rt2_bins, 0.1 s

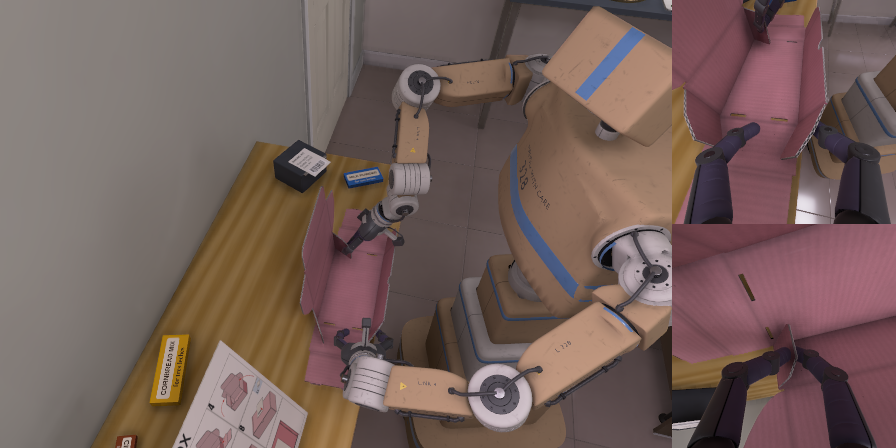R 466 -108 49, 49 -11 -87, 47 87 16, 0, tips 0 1 141, 0 12 147. L 452 144 48, -8 -76 -64, -100 9 1, 57, tips 0 37 146, 0 -36 147. Base. Camera 546 668 1067, -4 -64 -77, -100 5 1

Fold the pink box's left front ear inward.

0 127 128 126 129 130 128 255 128 128 128 128 128 128 128 128 128 128 128 128 145 128 128 128 128 128 128 128 128 128
